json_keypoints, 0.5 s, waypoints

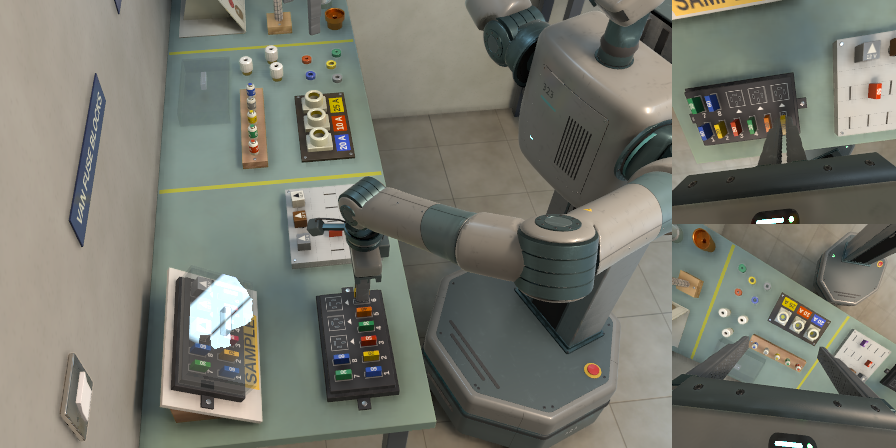R 437 -541 299, 0 0 -100, 0 100 0, 128. L 591 40 67, 0 0 -100, -35 -94 0, 8. Camera 969 679 1174, -29 -57 -77, -89 46 -1
{"right": {"points": [436.8, -541.0, 419.2, 436.6, -614.7, 299.0, 436.5, -466.7, 299.4]}, "left": {"points": [591.8, 40.1, 187.2, 586.6, 27.3, 67.2, 596.4, 53.3, 67.2]}}

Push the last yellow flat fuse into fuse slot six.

{"right": {"points": [436.9, -540.6, 419.2, 436.8, -614.5, 299.1, 436.7, -466.5, 299.3]}, "left": {"points": [590.6, 41.5, 175.7, 586.8, 32.2, 55.8, 593.8, 50.9, 55.7]}}
